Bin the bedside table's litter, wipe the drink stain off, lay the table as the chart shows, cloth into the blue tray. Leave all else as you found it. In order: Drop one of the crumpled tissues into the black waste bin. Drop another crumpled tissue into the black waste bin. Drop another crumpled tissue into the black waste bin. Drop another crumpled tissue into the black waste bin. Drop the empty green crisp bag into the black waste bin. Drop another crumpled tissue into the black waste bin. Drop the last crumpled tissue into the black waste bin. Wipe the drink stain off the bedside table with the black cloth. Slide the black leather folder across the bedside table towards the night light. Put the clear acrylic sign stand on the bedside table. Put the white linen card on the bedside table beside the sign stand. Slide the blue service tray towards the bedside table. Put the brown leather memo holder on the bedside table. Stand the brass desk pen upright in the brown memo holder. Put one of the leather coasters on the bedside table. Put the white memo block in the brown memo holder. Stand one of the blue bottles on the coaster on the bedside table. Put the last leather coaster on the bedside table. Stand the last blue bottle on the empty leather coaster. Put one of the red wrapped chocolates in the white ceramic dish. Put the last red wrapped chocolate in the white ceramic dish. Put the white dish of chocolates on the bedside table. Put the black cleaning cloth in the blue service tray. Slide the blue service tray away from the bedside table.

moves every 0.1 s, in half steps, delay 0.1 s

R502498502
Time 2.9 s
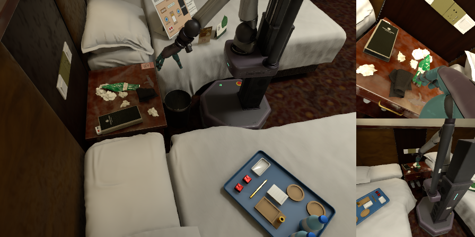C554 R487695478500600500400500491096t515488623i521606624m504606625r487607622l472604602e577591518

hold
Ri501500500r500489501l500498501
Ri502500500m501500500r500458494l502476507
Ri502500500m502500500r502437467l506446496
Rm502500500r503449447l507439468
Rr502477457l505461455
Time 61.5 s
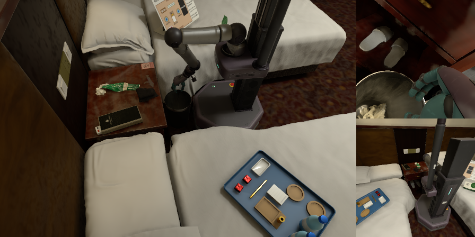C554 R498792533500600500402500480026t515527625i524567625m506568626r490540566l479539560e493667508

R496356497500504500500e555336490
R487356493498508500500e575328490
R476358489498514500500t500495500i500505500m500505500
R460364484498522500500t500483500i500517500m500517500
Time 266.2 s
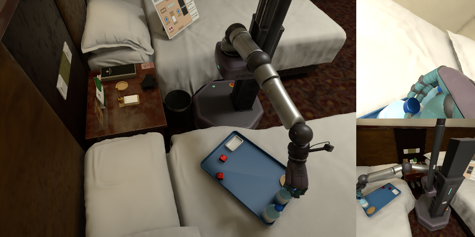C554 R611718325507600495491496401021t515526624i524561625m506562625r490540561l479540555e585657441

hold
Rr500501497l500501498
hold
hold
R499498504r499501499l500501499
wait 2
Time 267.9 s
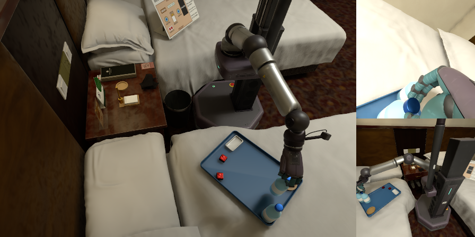C554 R602706333506600495485496401020t515526624i524561625m507562625r490543556l478542551e577640446

R387474599502520500500
R387474599502518500500
R389474599502520500500
R390474597502520500500
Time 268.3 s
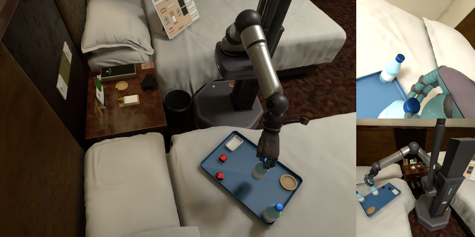C554 R584702348506600494475496403020t515527624i524561625m506562625r490543556l478542551e568621458

R390474597500520500500
R390476597500520500500
R390476597500520500500
R390478597502522500500
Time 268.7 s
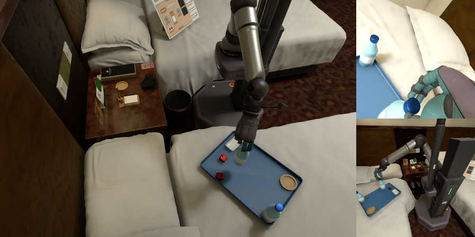C554 R565698364505600493464495407020t515527624i524561625m506562625r490543556l478542551e563609472

R390480597502522500500
R390482597502524500500
R390484597502524500500
R390486597502526500500
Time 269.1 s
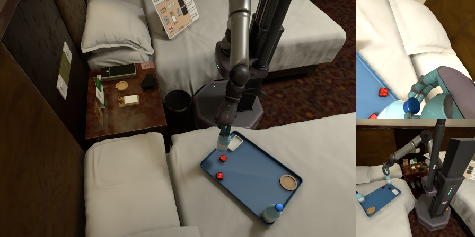C554 R547695380504600493452496412020t515527624i524561625m506562625r490543556l478542551e561601485

R390488597500526500500
R389490599500526500500
R387490599500528502500
R390492597502528502500
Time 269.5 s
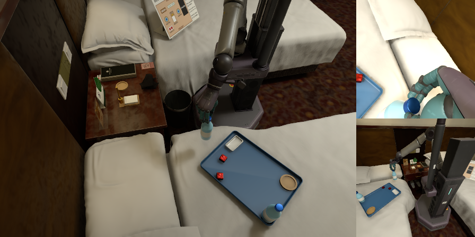C554 R528694396503600492439496421020t515527624i524561625m506562625r490543556l478542551e560596495

R390494597502530500500
R390496597502530500500
R389496599500530500500
R389496599500530500500
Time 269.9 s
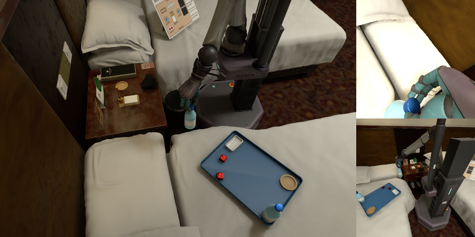C554 R509693412502600493427496432020t515527624i524561625m506562625r490543556l478542551e559594502

R389496599500530500500
R390498597500530500500
R390500597502528502500
R390502597502528502500e472506519
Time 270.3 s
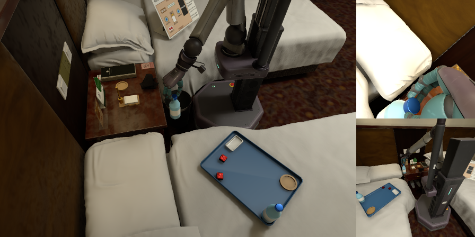C554 R493693426501600492417496444020t515527624i524561625m506562625r490543556l478542551e557593507

R390502597500528500500
R389502599500528500500
R389500599500528500500
R389502599502528502500
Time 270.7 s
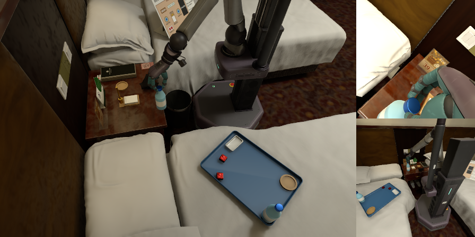C554 R472694444499600492409496460020t515527624i524561625m506562625r490543556l478542551e552595510

R390504597500528502500
R390504597500528502500
R390506597500526500500
R389504599500526500500
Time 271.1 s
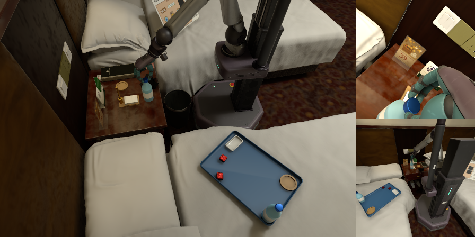C554 R453695459498600493403496475020t515527624i524561625m506562625r490543556l478542551e545597512

R390506597502526500500t501516496
R390506597502526502500
R392508597500526502500
R392508597500526502500
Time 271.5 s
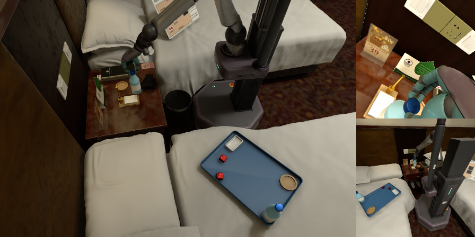C554 R435697475497600494401496489020t514527624i524561625m506562625r490543556l478542551e535601514

R389506599500526500500
R394512594500524500500
R399520591500524500500
R424534569500518502500
